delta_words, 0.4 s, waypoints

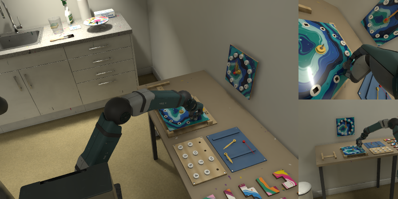R 178 844 900, 0 100 0, 77 0 64, 0, tips 17 38 106, 19 51 108, 6 44 74. Base. Camera 872, -5 61 79, 100 9 0

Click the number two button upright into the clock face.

R down 12 tipaway 0t501504498i501497498m500500499 B500500500
